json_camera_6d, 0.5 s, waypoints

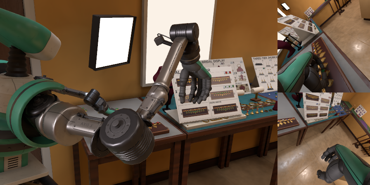R 158 20 792, -15 97 18, 69 -3 72, 36, tips 15 21 124, 21 72 125, 4 72 125, -12 73 122, -27 75 109. L -104 193 1220, 5 94 33, -92 17 -35, 3, tips 18 -33 106, 18 -58 108, 7 -44 67, -9 -41 60, -21 -41 54. Base. Camera 600, 2 -95 -31
{"right": {"position": [0.158, 0.020, 0.792], "rotation": [-0.704, -0.229, 0.672, 0.695, -0.026, 0.719], "gripper": 0.036, "thumb": [0.015, 0.021, 0.124], "index": [0.021, 0.072, 0.125], "middle": [0.004, 0.072, 0.125], "ring": [-0.012, 0.073, 0.122], "little": [-0.027, 0.075, 0.109]}, "left": {"position": [-0.104, 0.193, 1.220], "rotation": [0.384, 0.285, -0.878, -0.922, 0.170, -0.348], "gripper": 0.003, "thumb": [0.018, -0.033, 0.106], "index": [0.018, -0.058, 0.108], "middle": [0.007, -0.044, 0.067], "ring": [-0.009, -0.041, 0.060], "little": [-0.021, -0.041, 0.054]}, "base": [0.000, 0.000, 0.000]}

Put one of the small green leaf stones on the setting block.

{"right": {"position": [0.158, 0.021, 0.792], "rotation": [-0.704, -0.229, 0.672, 0.695, -0.025, 0.719], "gripper": 0.036, "thumb": [0.015, 0.020, 0.124], "index": [0.021, 0.073, 0.125], "middle": [0.005, 0.072, 0.125], "ring": [-0.012, 0.073, 0.122], "little": [-0.027, 0.075, 0.109]}, "left": {"position": [-0.105, 0.200, 1.223], "rotation": [0.392, 0.295, -0.872, -0.919, 0.176, -0.354], "gripper": 0.000, "thumb": [0.017, -0.034, 0.105], "index": [0.019, -0.054, 0.106], "middle": [0.007, -0.044, 0.068], "ring": [-0.010, -0.041, 0.060], "little": [-0.021, -0.041, 0.054]}, "base": [0.000, 0.000, 0.000]}
